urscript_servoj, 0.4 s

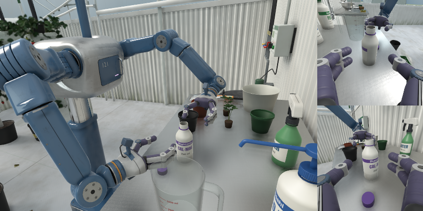R joints 114 48 89 65 -81 -68, 551 -281 116, 43 90 1, 90 -43 0, 72, tips 0 -45 145, 12 44 146, -12 44 147. L joints 106 -10 60 81 -81 -45, 611 -89 122, -17 -95 -27, -98 17 0, 73, tips 0 46 145, 12 -44 146, -12 -44 146. Torso joints 779. Camera 760 -716 451, -40 83 -39, 91 40 -8
servoj([1.9913, 0.8388, 1.5472, 1.1428, -1.4209, -1.1843]) # right
rq_move(110) # right
set_thumb([0.000, -0.045, 0.145]) # right
set_index([0.012, 0.044, 0.146]) # right
set_middle([-0.012, 0.044, 0.147]) # right
servoj([1.8470, -0.1821, 1.0486, 1.4110, -1.4059, -0.7839]) # left
rq_move(108) # left
set_thumb([0.000, 0.046, 0.145]) # left
set_index([0.012, -0.044, 0.146]) # left
set_middle([-0.012, -0.044, 0.146]) # left
set_torso([0.779])

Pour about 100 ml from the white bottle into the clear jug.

servoj([1.8933, 0.6847, 1.5336, 1.3077, -1.4600, -1.2603]) # right
rq_move(109) # right
servoj([1.8467, -0.1822, 1.0496, 1.4112, -1.4059, -0.7837]) # left
rq_move(107) # left
set_middle([-0.012, -0.045, 0.146]) # left
